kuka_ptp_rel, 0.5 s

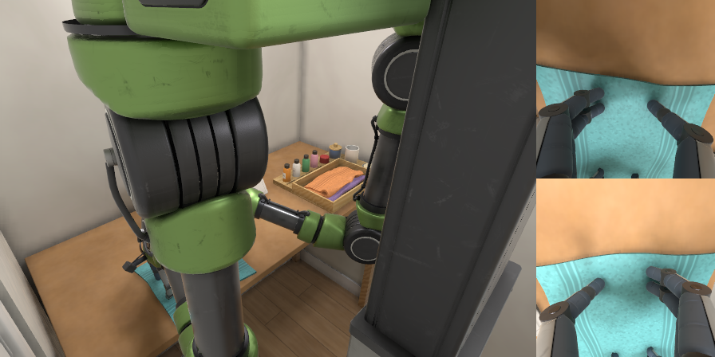R joints -31 -3 109 -20 -72 -149, 454 -39 19, -2 0 -100, -100 0 2, 57, tips 0 -38 146, 12 36 147, -12 36 147. L joints -14 -9 115 -10 -68 -165, 455 143 19, -1 0 -100, 100 0 -1, 59, tips 0 39 145, 12 -37 147, -12 -36 147. Torso joints 638. Base. Camera -173 357 677, 63 -60 -50, -69 -72 -2

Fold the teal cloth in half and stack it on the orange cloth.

R: PTP_REL {A1 -0.03, A2 -0.09, A3 0.02, A4 -0.04, A5 0.07, A6 0.05}
R: GRIP(0.0)
R: SET_thumb({thumb_x 0.0, thumb_y 31.6, thumb_z -9.6})
R: SET_index({index_x 0.0, index_y -26.1, index_z -6.1})
R: SET_middle({middle_x 0.0, middle_y -22.2, middle_z -6.3})
L: PTP_REL {A1 0.02, A2 -0.02, A3 0.08, A4 0.01, A5 -0.03, A6 -0.02}
L: GRIP(5.4)
L: SET_thumb({thumb_x 0.0, thumb_y -30.1, thumb_z -8.6})
L: SET_index({index_x 0.0, index_y 20.3, index_z -5.2})
L: SET_middle({middle_x 0.0, middle_y 24.1, middle_z -5.4})
